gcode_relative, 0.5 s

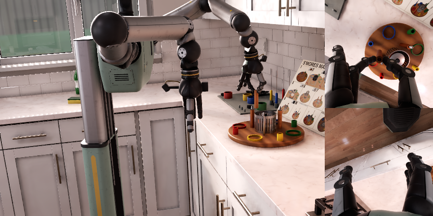R 339 -359 193, 0 0 -100, 0 100 0, 126, tips 0 -75 145, 23 74 147, 0 74 147, -23 74 147. L 586 113 186, 13 17 -98, 69 -72 -4, 12, tips 0 17 144, 23 -87 141, 0 -13 146, -23 -84 143. Base. Camera 448 -1605 573, -16 95 -26, 99 15 -7

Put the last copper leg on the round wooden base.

T2 G91 G1 X13.4 Y-120.8 Z28.6 A0.5 B-0.3 C6.2 S0.0
